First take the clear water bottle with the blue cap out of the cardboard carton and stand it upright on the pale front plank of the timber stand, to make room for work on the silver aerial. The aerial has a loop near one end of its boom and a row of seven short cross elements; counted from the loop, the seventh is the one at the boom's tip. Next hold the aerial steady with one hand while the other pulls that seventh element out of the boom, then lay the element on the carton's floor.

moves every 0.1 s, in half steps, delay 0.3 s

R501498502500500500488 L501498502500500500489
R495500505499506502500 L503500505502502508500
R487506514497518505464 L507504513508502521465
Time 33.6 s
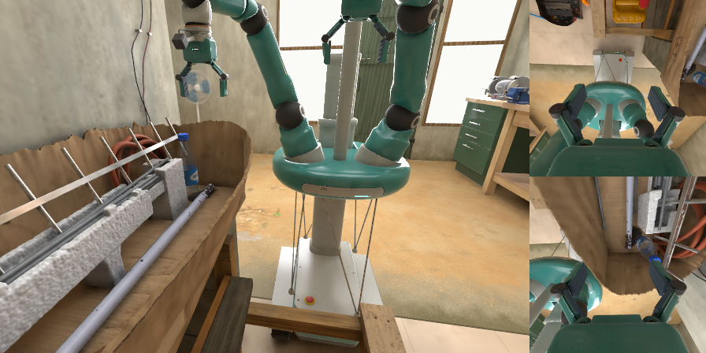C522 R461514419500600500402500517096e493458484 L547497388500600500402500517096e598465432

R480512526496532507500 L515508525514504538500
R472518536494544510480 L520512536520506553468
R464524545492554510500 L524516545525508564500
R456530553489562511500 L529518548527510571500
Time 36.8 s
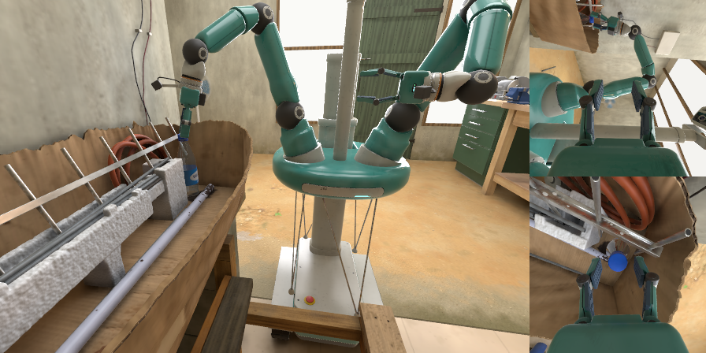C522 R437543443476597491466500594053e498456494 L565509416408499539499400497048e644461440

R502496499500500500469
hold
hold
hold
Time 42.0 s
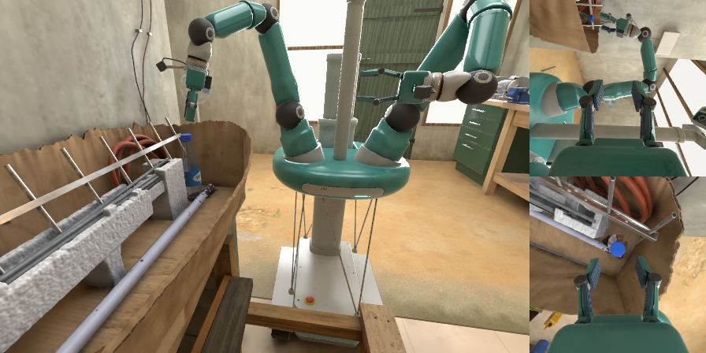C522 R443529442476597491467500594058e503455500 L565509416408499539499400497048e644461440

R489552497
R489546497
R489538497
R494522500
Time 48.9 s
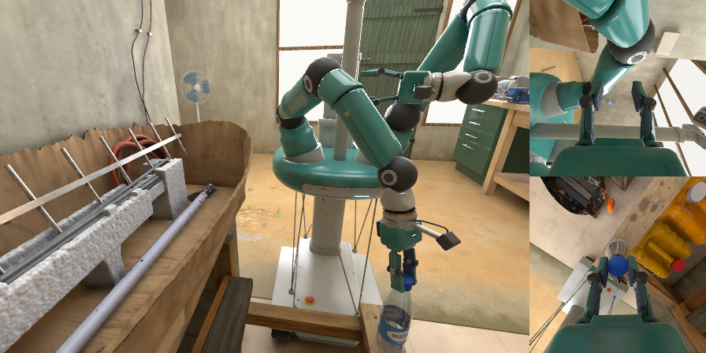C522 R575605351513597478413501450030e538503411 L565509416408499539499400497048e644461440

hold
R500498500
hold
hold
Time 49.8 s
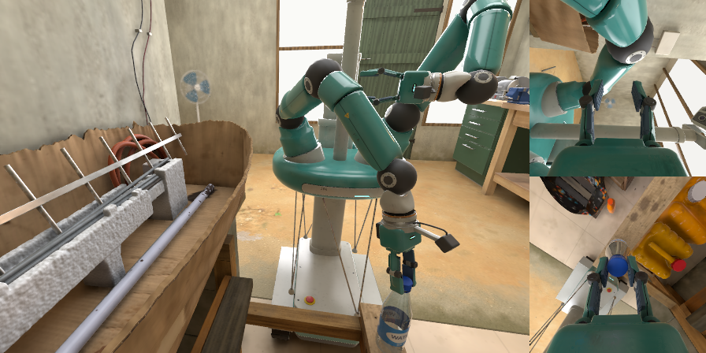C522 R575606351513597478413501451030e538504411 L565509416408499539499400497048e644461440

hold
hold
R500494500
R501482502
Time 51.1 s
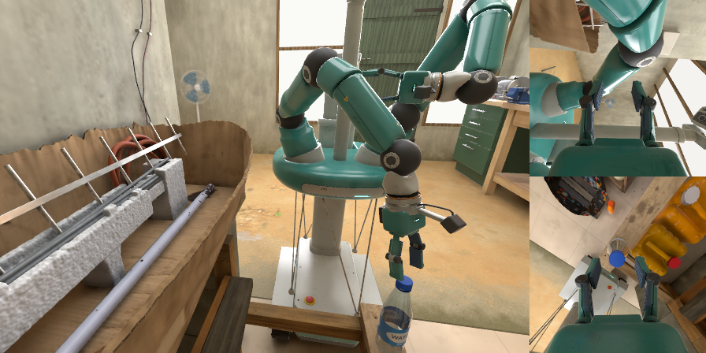C522 R575595351513597478413501451056e537497414 L565509416408499539499400497048e644461440

R467460507496504509496
R445436510496506516500
R429420513493508520493
R419408515492508523500
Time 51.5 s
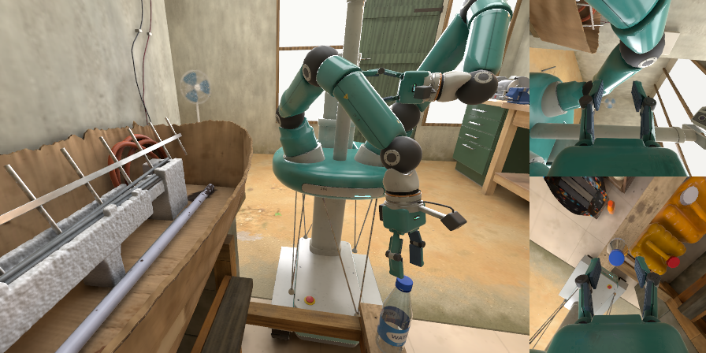C522 R574594351512597477413499451056e536495415 L565509416408499539499400497048e644461440

R413402517492510523496
R411400517492510525500
R410400518492510525497
R411400515492510525500
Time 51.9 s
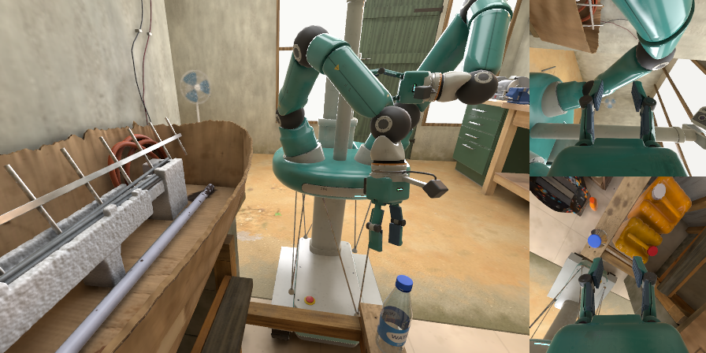C522 R560578354498596472412485456049e530483422 L565509416408499539499400497048e644461440

R409402516493510527497
R406406519493510527500
R400412520493512527497
R392422520491512527500
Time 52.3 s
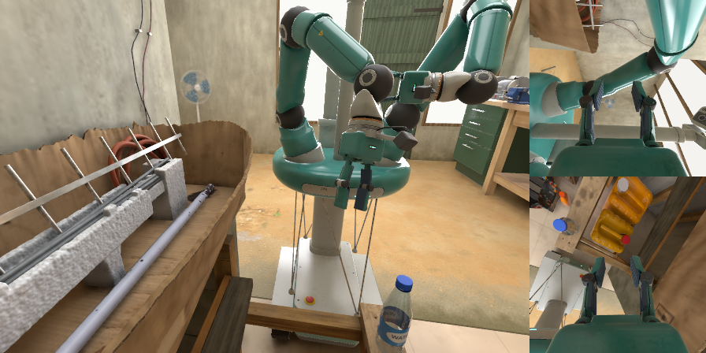C522 R541557357480592467413468463042e522472433 L565509416408499539499400497048e644461440

R387432519491512527500
R381444521491510527500
R376458524491510527500
R372474526490510525500
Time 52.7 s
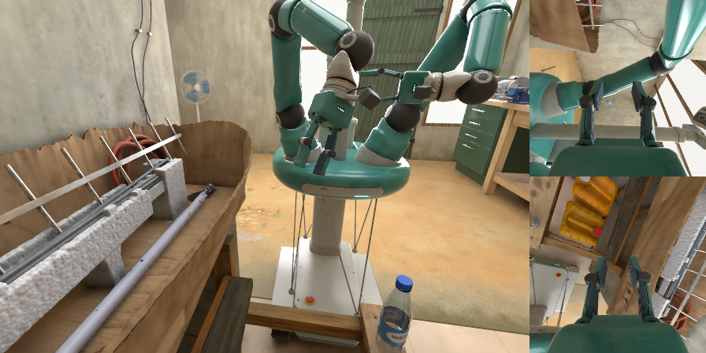C522 R520539361461584463418450472036e515465443 L565509416408499539499400497048e644461440

R372486524490510525500
R370496524490510525500
R370504526490510525500
R372510526490508523500
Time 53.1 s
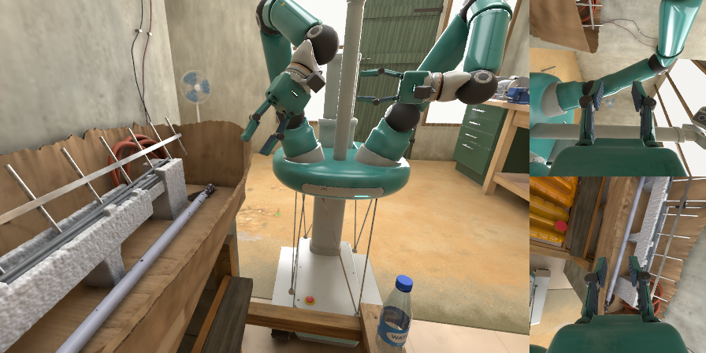C522 R494531365443573461427434482036e506462452 L565509416408499539499400497048e644461440

R374516525490508523500
R374524525490510525500
R378530524490510525500
R386532522492508523500
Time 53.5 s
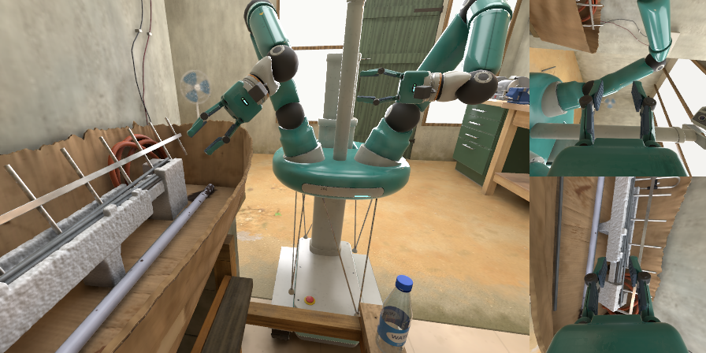C522 R467531370429558460439421492036e497463456 L565509416408499539499400497048e644461440

R398532521491506521500
R422526517492506517500
R449520509494504510500
R474510505
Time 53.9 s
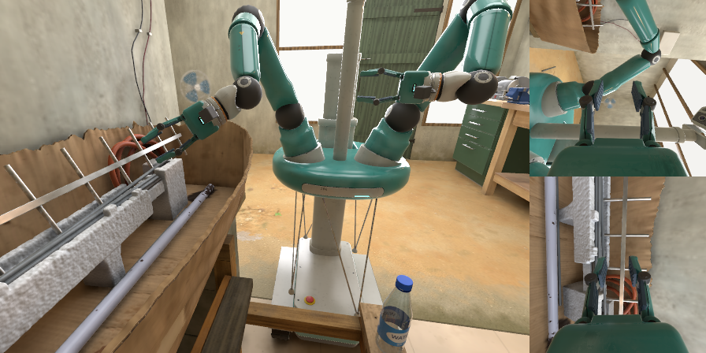C522 R441537375418542462454411501036e489468454 L565509416408499539499400497048e644461440

R492502502501500502500
hold
hold
R484504494
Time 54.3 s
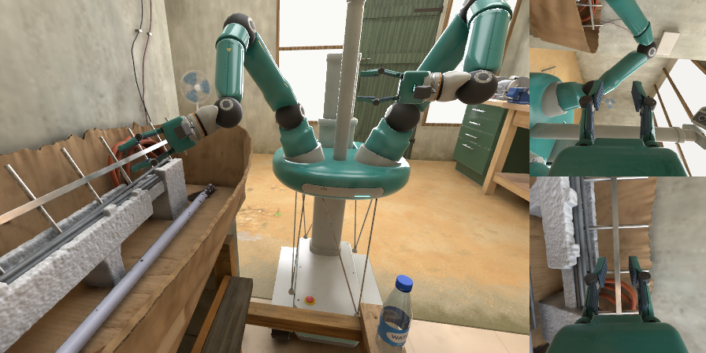C522 R429542377414534462461408506036e483472451 L565509416408499539499400497048e644461440

R468510488501500502497
R458514482
R456514481499500502500
R458514482
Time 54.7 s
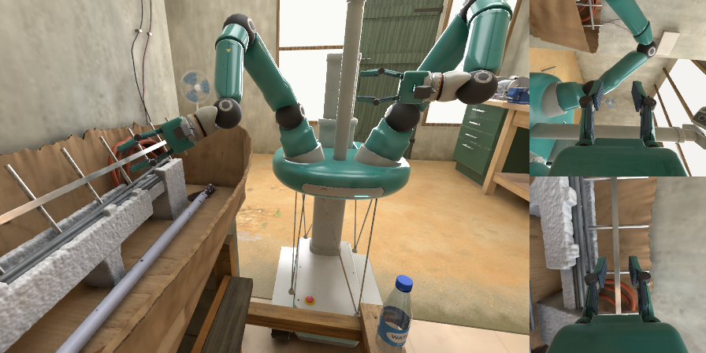C522 R427542377414534463462408506036e483473451 L565509416408499539499400497048e644461440

R461512485
R467510486
R473508491
R484504494
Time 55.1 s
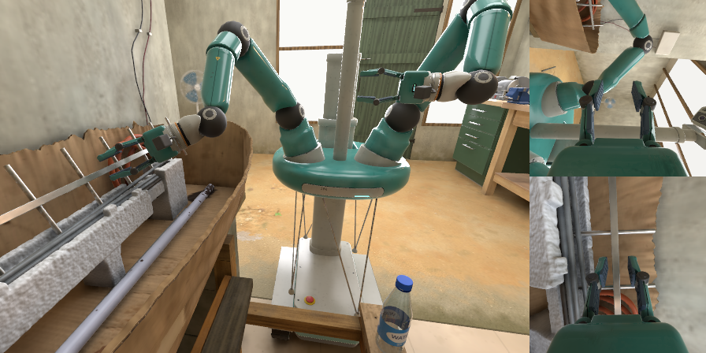C522 R418546373413532463463407506033e479478447 L565509416408499539499400497048e644461440

hold
hold
R501496502500500500467
R501496502
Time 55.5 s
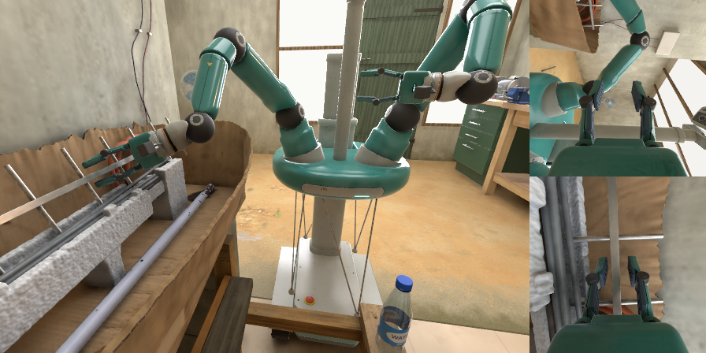C522 R412548370413532463463407506033e477482445 L565509416408499539499400497048e644461440

hold
hold
hold
hold
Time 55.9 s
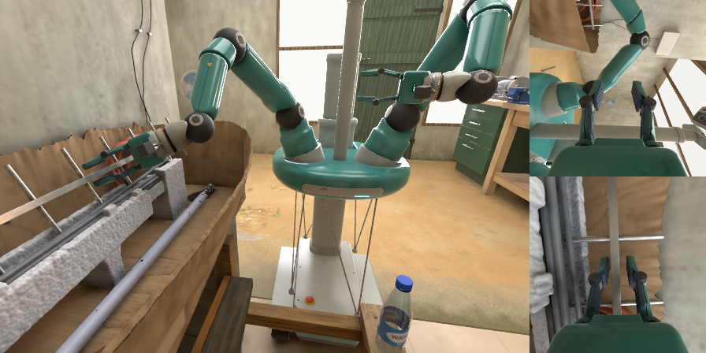C522 R412548370413532463463407506022e477482445 L565509416408499539499400497048e644461440

hold
hold
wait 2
R501494502
hold
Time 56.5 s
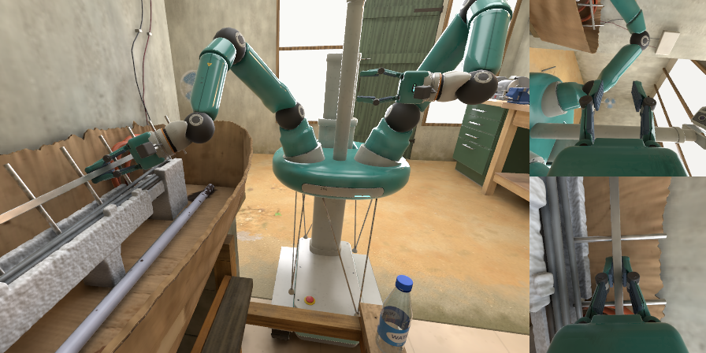C522 R412548370413533463463407505011e477482445 L565509416408499539499400497048e644461440

R501494502
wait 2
R501492502499500504500
R501486502501500510500
R502482501502500516500
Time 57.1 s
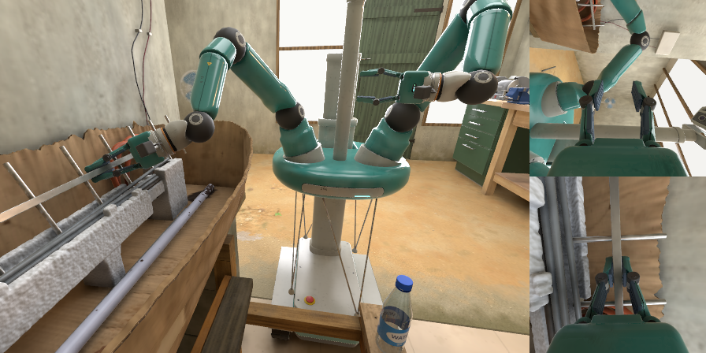C522 R412548370413533463463407506011e477482445 L565509416408499539499400497048e644461440

R502476501503500518500
R502468501502500516500
R502460501500500515500
R502452501500500515500
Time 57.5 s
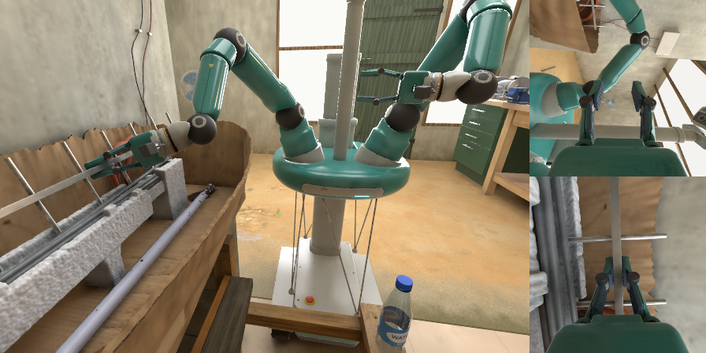C522 R412546371411526463470405504011e477482444 L565509416408499539499400497048e644461440

R504444501501500512500
R504434501499500504500
R509422502497500497500
R518406499495500489500
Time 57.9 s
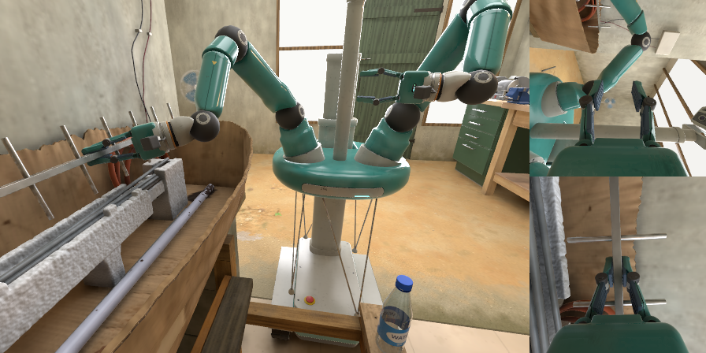C522 R413537371409517463481402503011e478481445 L565509416408499539499400497048e644461440

R534394495495500483500
R558396491492500471500
R579410487489500459500
R599432482490500455500
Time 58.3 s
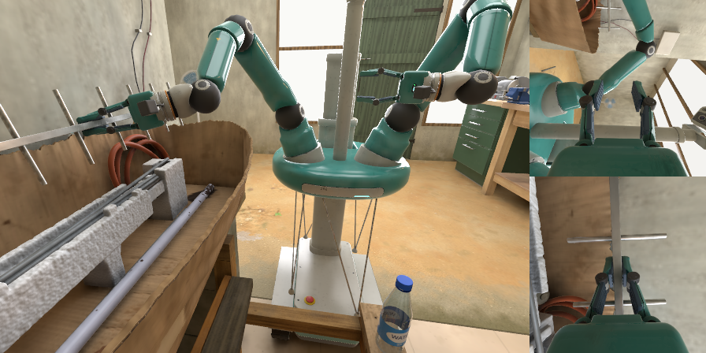C522 R416520370409521463476403503011e482473451 L565509416408499539499400497048e644461440

R610458477492500455500
R615486472491500444500
R616504467488500433500 L498498501
R617518465490498430500 L483502507
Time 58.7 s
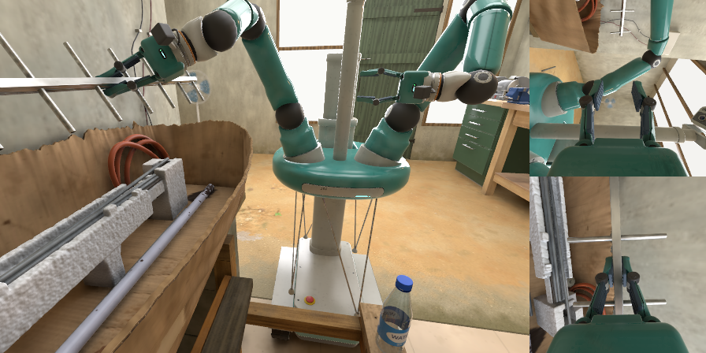C522 R434504367419545462449414508011e491464459 L565509416408499539499400497048e644461440

R619528464490498432500 L465508509
R619534464491500434500 L441514513
R617536465491500436500 L424520518
R608536469493500442500 L409524524
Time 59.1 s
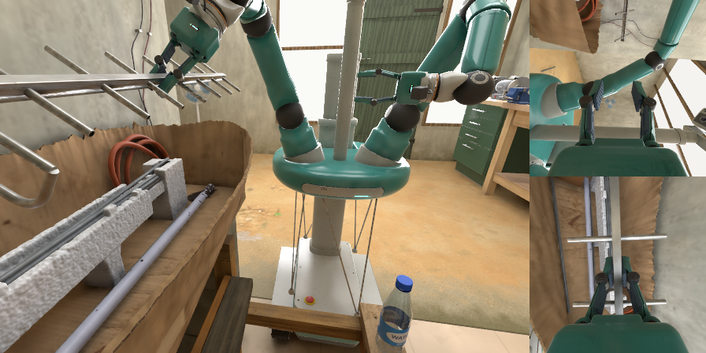C522 R459505360448574458416447512011e495463457 L562509417408499539499400497048e644461440

R595538475494500448500 L401526526
R574540483495500466500 L407526523
R557542489498502486500 L420522519
R544540495 L442514515
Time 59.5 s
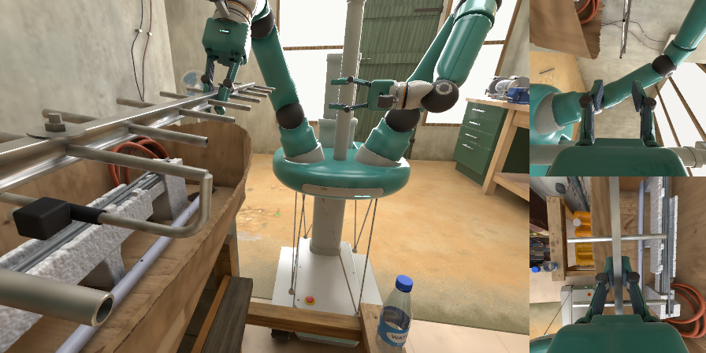C522 R483513353484587453402489513011e497464453 L545514421408499539499400497048e636462433

R532532498 L461508510
R515516500 L481504505
R504502501
hold
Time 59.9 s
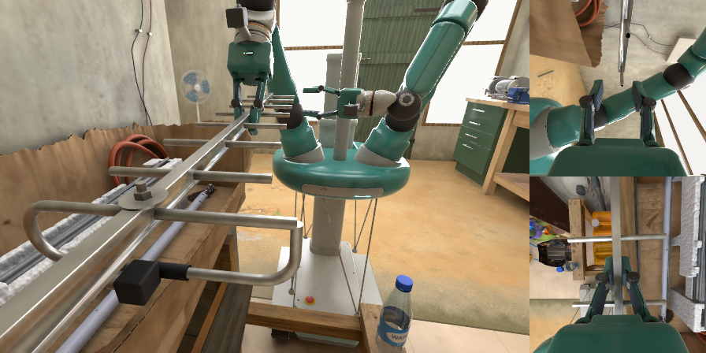C522 R494521351492588452401499514011e498465450 L530519424408499539499400496048e623464427

hold
hold
hold
R499498502500500500500
hold
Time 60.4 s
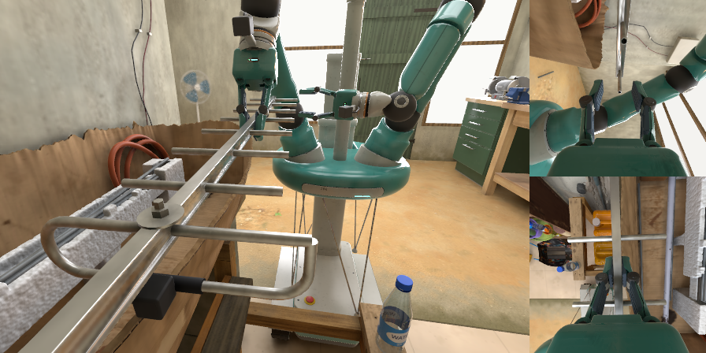C522 R496523351493588453401499514011e499465450 L528519424408499539499400497048e621464426

hold
R500496500
hold
hold
L484496508500500500497
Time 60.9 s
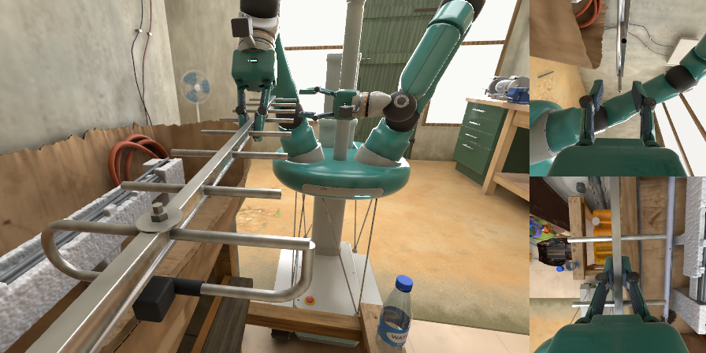C522 R495523351493588453401499514011e499465450 L528519424408499539499400497048e621464427

L467494517
L454492522500500500495
L450492523500500500495
L451494525
L452494523502498501500
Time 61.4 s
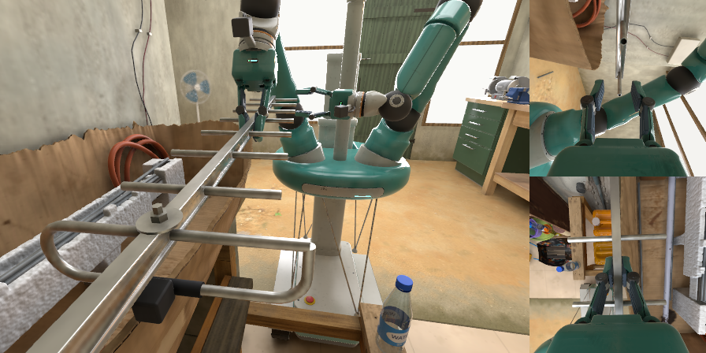C522 R495523350493588453401499514011e499465450 L525519426408499539499400497045e618464427

L458494519
L461498518500500500500
L467498517
L473498513
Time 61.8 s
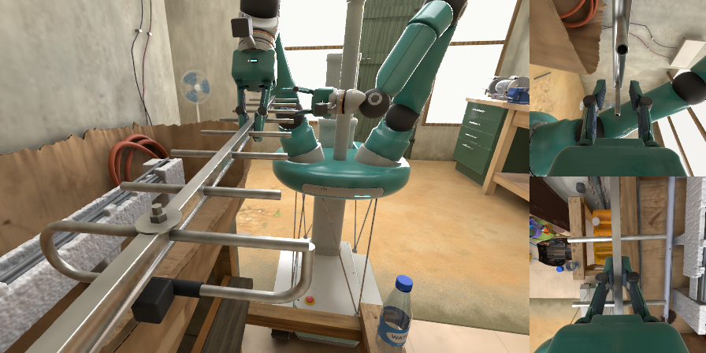C522 R495523350493588453401499514011e499465450 L514518431408499539500400496040e611464428

L486496508
hold
hold
L501498502500500500461
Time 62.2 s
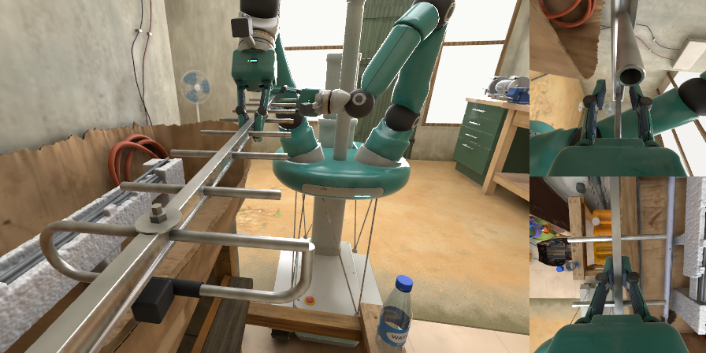C522 R495523350493588453401499514011e499465450 L507518434408499539500400496040e605465429

hold
hold
hold
hold
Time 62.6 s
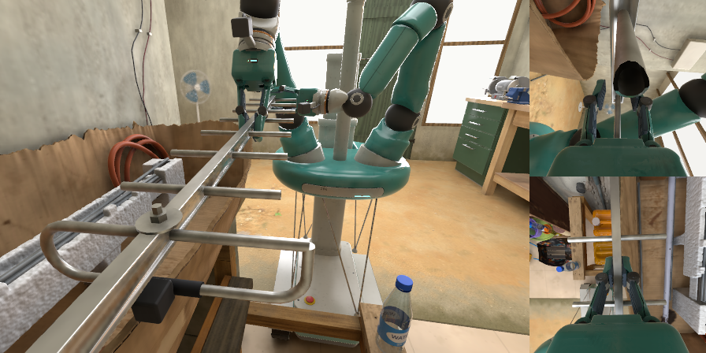C522 R495523350493588453401499514011e499465450 L506518434408499539500400496038e604465429

hold
hold
hold
R501496502500500500519
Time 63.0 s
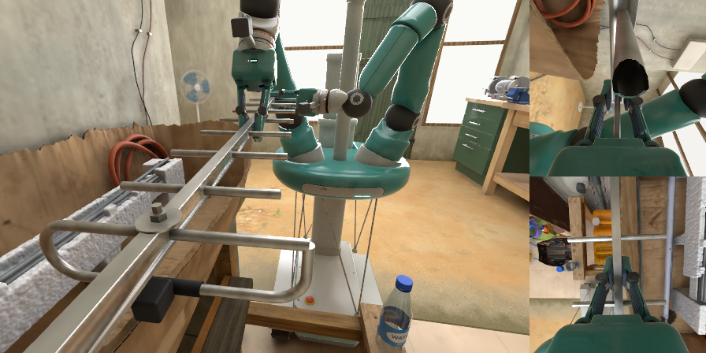C522 R495523350493588453401499514011e499465450 L506518434408499539500400496018e604465429

hold
hold
R501498502 L500496500
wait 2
R502488506
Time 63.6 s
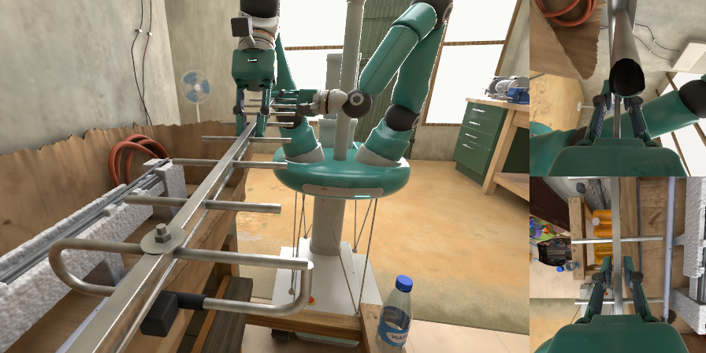C522 R495523350493588453401499514025e499465450 L506518434408498539499400494018e604465429

R502472516
R504452532501502498500
R506438554503508495500
R504442578507524488500
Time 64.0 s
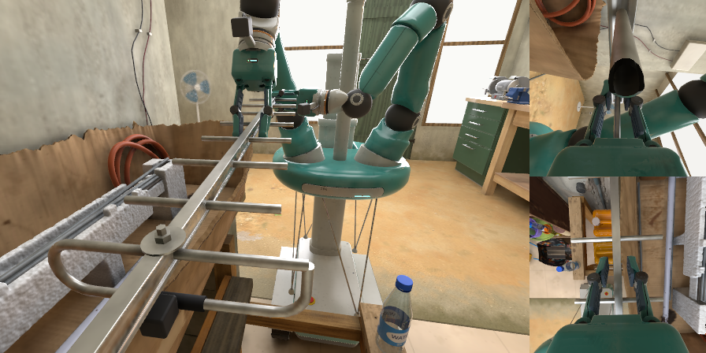C522 R495523351493588453401499514030e499465450 L506518434408498539499400494018e604465429

R501460599513544480500
R501474612518556473500
R498482616520562472500
R498486616521564476500
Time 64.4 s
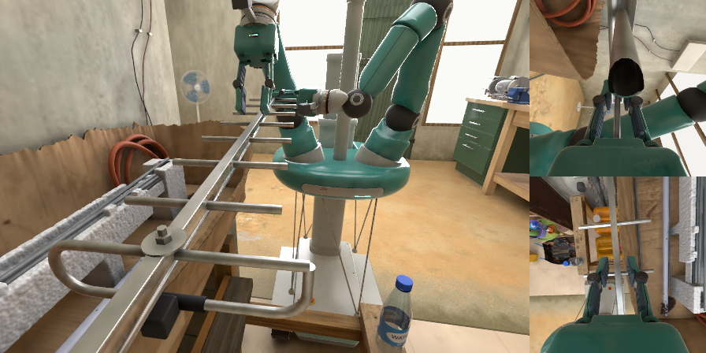C522 R496512361493589456403503522030e499461459 L506518434408498539499400494018e604465429

R500486616522566480500
R500486618522566482500
R499484620522566482500
R499484620523566484500
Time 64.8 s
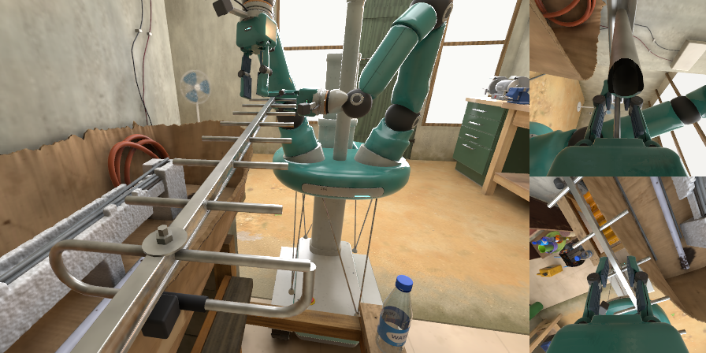C522 R496508385494595470423515562030e498457474 L506518434408498539499400494018e604465429

R498486616524566488500
R500486608523564492500
R499486599521560494500
R499490583517550495500
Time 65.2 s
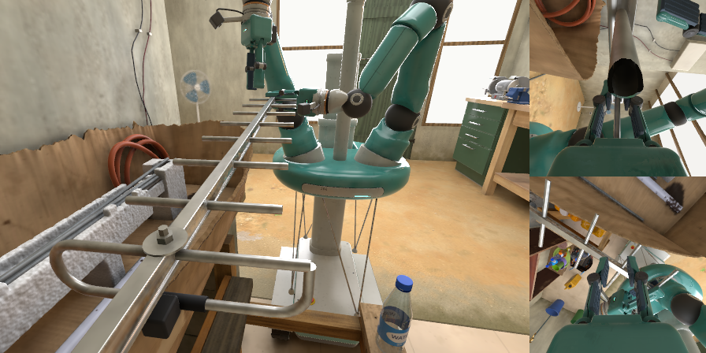C522 R496505410496599487462511592030e497457489 L506518434408498539499400494018e604465429

R499492560514536496500
R499494535510522497500
R500496515
hold
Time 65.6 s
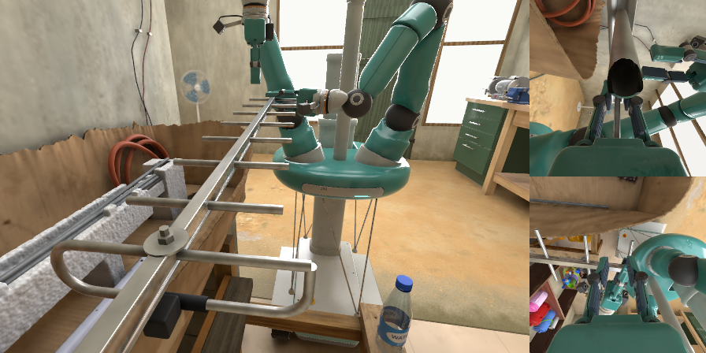C522 R495503431499600502504498600030e496458501 L506518434408498539499400494018e604465429

hold
R502516499501500502497
R504534501
R503544503
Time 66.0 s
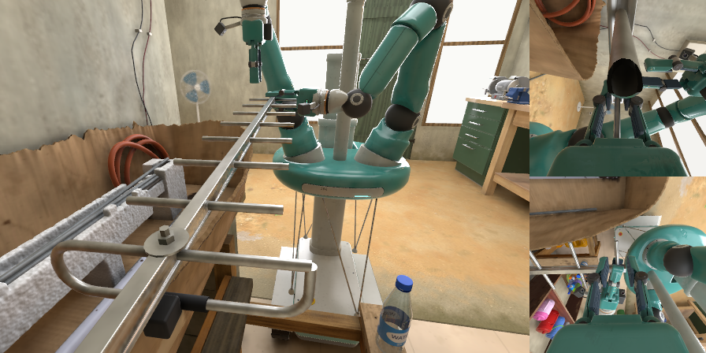C522 R495502435501600506513494599030e496458503 L506518434408498539499400494018e604465429

R501544504
R501540502
R501532502
R501518502
